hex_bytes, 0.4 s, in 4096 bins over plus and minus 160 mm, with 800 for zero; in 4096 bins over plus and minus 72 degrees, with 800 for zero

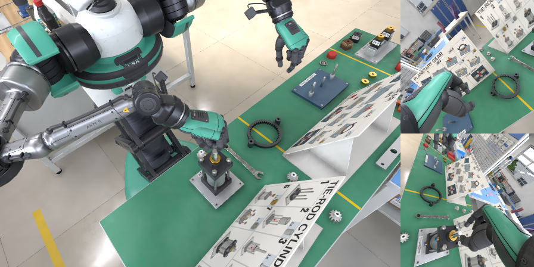R -5 513 348, 12 99 -10, 99 -11 11, 12, tips 15 28 124, 15 65 126, 6 44 74, -10 40 66, -21 39 59. L 229 512 636, 1 100 0, -58 1 82, 10, tips 15 -29 124, 15 -64 126, 6 -43 74, -10 -40 66, -22 -39 60. Base. Camera 733, -6 80 60, 100 8 0

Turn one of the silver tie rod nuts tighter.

8EB82B8007AD76D549E29800800800800800800800800800800800800800800800800800800800800800E6F800800800800800800800800800800800800800800800800800800
